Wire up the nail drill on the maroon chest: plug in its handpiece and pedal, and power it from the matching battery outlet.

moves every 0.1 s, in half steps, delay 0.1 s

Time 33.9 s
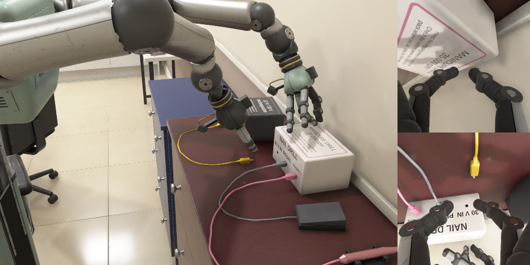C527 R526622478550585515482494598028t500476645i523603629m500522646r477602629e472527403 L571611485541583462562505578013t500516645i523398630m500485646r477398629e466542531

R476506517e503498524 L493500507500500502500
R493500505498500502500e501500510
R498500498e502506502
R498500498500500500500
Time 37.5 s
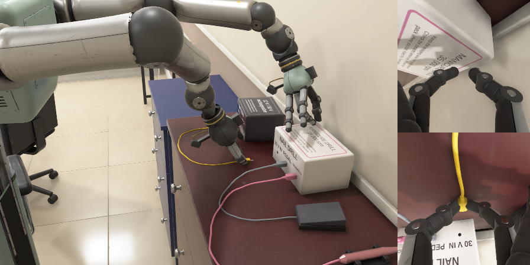C527 R523637482550586513484494599007t500486643i523589639m500510646r477591639e475536411 L571611486540584463562506578013t500516645i523398630m500485646r477398629e466542531

R494500503i500493504r500497502
R494490503i500493503r500496502
R496478502i500497502r500499500
R498468500t500530483i500496502m500456466r500499500
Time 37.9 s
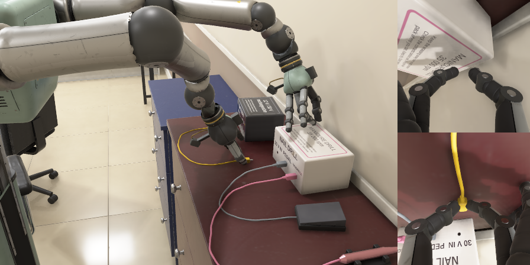C527 R523636483549586513484494599007t500486643i523581644m500510646r477585642e475536411 L571612487540584463562506578013t500516645i523398630m500485646r477398629e466542531

R500464498t500525487i500495502m500462474r500496502
R511470495500498500500t500519491i500495502m500469482r500493504
R525482491500494500500t500514494i500496501m500476487
R537492488500492500500
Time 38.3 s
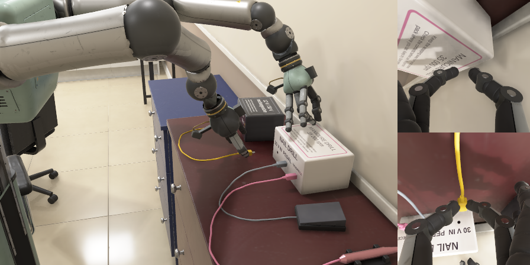C527 R525630482549586514483494598007t500485644i523577646m500510646r477581644e474532409 L571611487540584463562506578013t500516645i523398630m500485646r477398629e466542531

R543498487500492498500t500515494i500499500r500500499e499504492
R539502489502492498500e499504494
R531504492502494500500i500502499m500476487r500501499
R518500496r500499500
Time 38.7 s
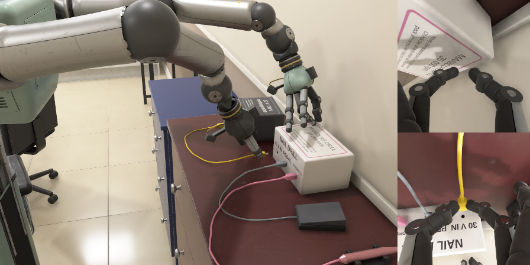C527 R534630479549586517477493597008t500485644i523575646m500510646r477579645e473532406 L571612486540584463562506578013t500516645i523398630m500485646r477398629e466542531

hold
hold
hold
R500498502500498498500 L492502501500500498500
R504496503500498496500 L492506501
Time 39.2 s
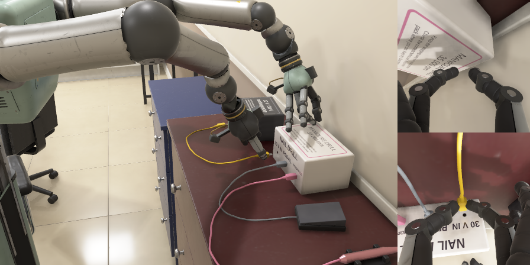C527 R536630479548586518477493597008t500484644i523577645m500510646r477578645e473533406 L571611486540584463562506578013t500516645i523398630m500485646r477398629e466542531

R506496503500498496500 L492508503
R507496505500498496500 L494508503
R506498503502498498500 L494508501
R506498503 L492510499
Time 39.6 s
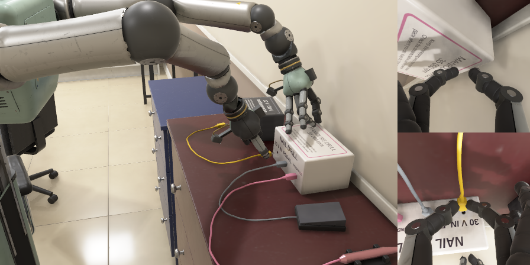C527 R537630480550584518475494597008t500484644i523577645m500510646r477578645e474533406 L571613486540584463562505578013t500516645i523398630m500485646r477398629e466543532

R508498501 L492512501
R508498503 L492514503
R508498503 L490520503t500501501
R509500505 L490526501t500502501
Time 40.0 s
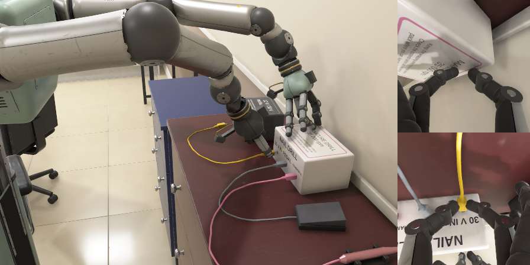C527 R540629480551584519474493596008t500484644i523577645m500510646r477578645e474534407 L571615486541583463562505578012t500515644i523398630m500485646r477398629e466544531

R513500507 L490528501t500503502
R517498506t500520491i500501500m500471484 L488530501t500505502
R521498508t500523488m500467479 L486530504t500505503
R523498509t500526486m500463475 L485530506501500506500t500505503
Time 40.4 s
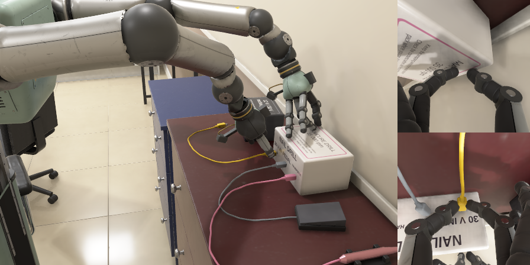C527 R541629480550584519475493596008t500485644i523577645m500510646r477578645e474534408 L571615486543582463562503578011t500514643i523398630m500485646r477398629e466545531

R521500510t500529484m500459470 L483530506t500505503
R521498510500500498500t500531482m500456466
Rt500532481m500454463 L485532510t500504502
hold
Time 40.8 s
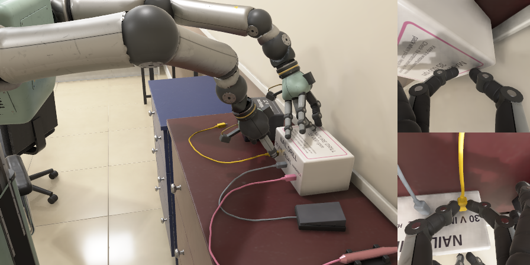C527 R543630480550585519475494597007t500486643i523578645m500510646r477578645e474535409 L571614484543582463563502578015t500517645i523398630m500485646r477398629e467544533

hold
hold
Lt500503501
Lt500503501
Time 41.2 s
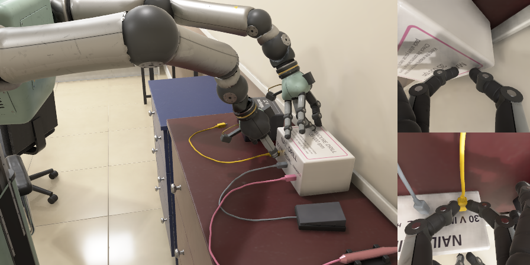C527 R543630480550585518475494597006t500486643i523578645m500510646r477578645e474535410 L571614484543582462563502578014t500517645i523398630m500485646r477398629e466544533

hold
hold
hold
Lt500504502
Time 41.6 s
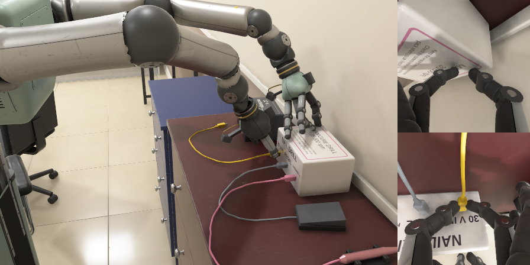C527 R544630480550585518475494597006t500486643i523578645m500510646r477578645e474535410 L571615484543582462563502578013t500516644i523398630m500485646r477398629e467544533

hold
hold
Lt500505503
Lt500506503
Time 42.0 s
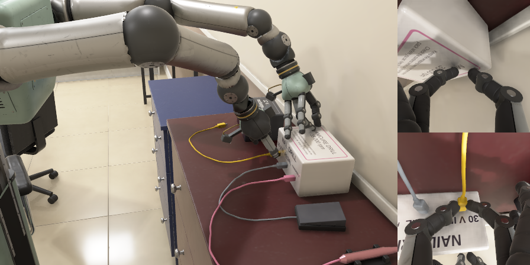C527 R544630480550585518475494597006t500486643i523578645m500510646r477578645e474535410 L571615484543582462563503578012t500515644i523398630m500485646r477398629e467544533

hold
Lt500507503
hold
Lt500508503
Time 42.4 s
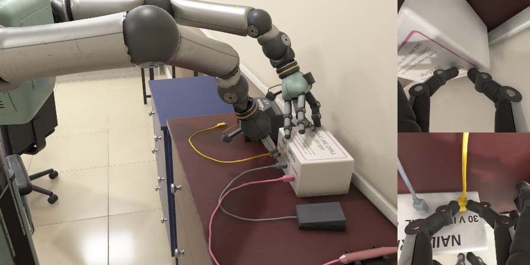C527 R544630480550585518475494597006t500486643i523578645m500510646r477578645e474535410 L570615484543582462563503578012t500514644i523398630m500485646r477398629e467544533

hold
Lt500509503
Lt500510503
hold
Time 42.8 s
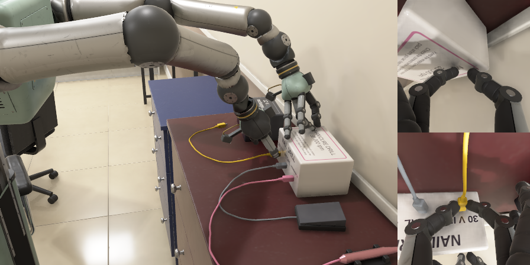C527 R544630480550585518475494597006t500486643i523578645m500510646r477578645e474535410 L570615484543582462563503578012t500514644i523398630m500485646r477398629e466544533

hold
Lt500511504
hold
hold
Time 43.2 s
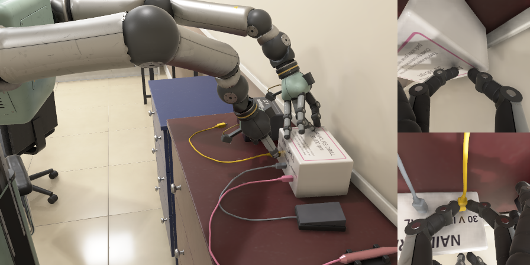C527 R544630480550585518475494597006t500486643i523578645m500510646r477578645e474535410 L570615484543582462563503577012t500515644i523398630m500485646r477398629e467544533

Lt500511504
Lt500512504
hold
hold
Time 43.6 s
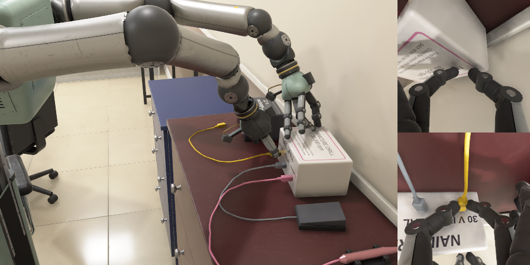C527 R544630480550584518475494597007t500486643i523578645m500510646r477578645e474535410 L570614484543582462563503577013t500516645i523398630m500485646r477398629e466544533

hold
R501498508 L490530515
R495498505 L491526513t500512503
R492498501 L495524509
R492498501 L497518506
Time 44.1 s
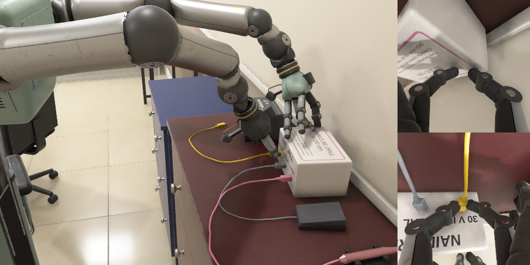C527 R544630480551584518475494597007t500486643i523578645m500510646r477578645e474535409 L570614484542582462563503577012t500515644i523398630m500485646r477398629e466544533

L495510507
L495498509t500515505
L495486511t500515505
R499498506 L493478507
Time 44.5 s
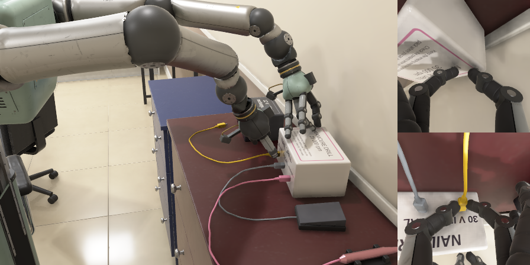C527 R543630479551584519475494597007t500486643i523578645m500510646r477578645e474535408 L571614484541583463562504578015t500518645i523398630m500485646r477398629e466544530

L492480503t500501500
R498498504m500453461 L490490501t500492498
Lt500490497
hold
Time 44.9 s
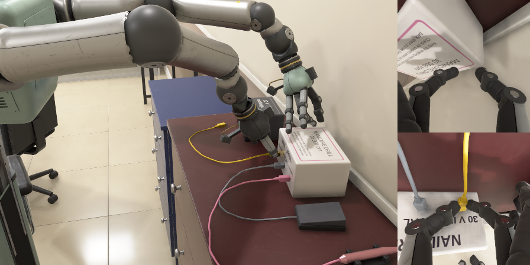C527 R543630479551584518475494597006t500486643i523578645m500510646r477578645e474535408 L571611484540584463562505578022t500525647i523398630m500485646r477398629e466542531

hold
hold
Rt500517492m500472484 L496492521500498500500t500503499m500496500
Rt500499500m500499500 L495486543500494500500t500506500m500493501
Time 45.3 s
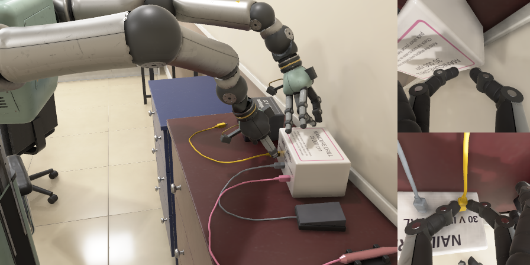C527 R543630479551584518475494597006t500486643i523578645m500510646r477578645e474535408 L570611484540584463562505578015t500518645i523398630m500485646r477398629e466542531

Rm500500501 L489476564500490500500t500506500m500494500
R498498504t500499500m500500499 L479468577500488500500m500496500
R496488502m500500499 L466458587498488500500
R492476501t500499500 L452452588498486502500e475462608
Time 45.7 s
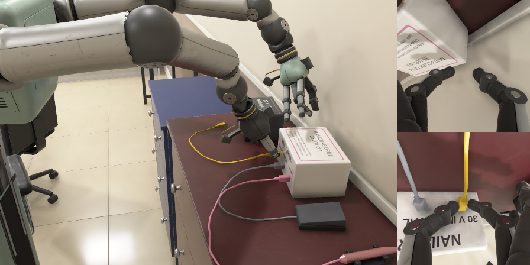C527 R543629480551584519475494597011t500484643i523578645m500513647r477578645e474535408 L570607494542584465558504581025t500522645i523398630m500479647r477398629e465538544

R488464499t500496500i500502499m500504499r500502499 L439454582500486502500
R484458498t500492501i500513493m500509500r500512494e494472497 L428454575500486502500
R481460506500494500500i500514492r500517491 L417462566500484502500
R480466520500488498500t500495501i500514492r500514492 L413470561500482502500
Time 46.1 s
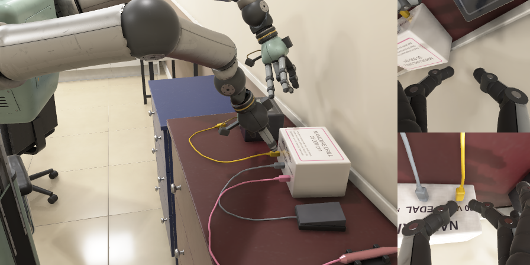C527 R541623480551584519474494596017t500481644i523581644m500516646r477581644e473530406 L558596515546584470548505588028t500524645i523398630m500478646r477398629e457530571

R482470536500482498500t500498501i500513491r500513491 L408482559500482502500
R486474548502478498500i500511492r500509492 L406488554500480502500
R495474559502474496500i500507494r500507494 L401498548500478504500e445498565
R504476566502472496500r500503497 L398504542500476504500e446500557
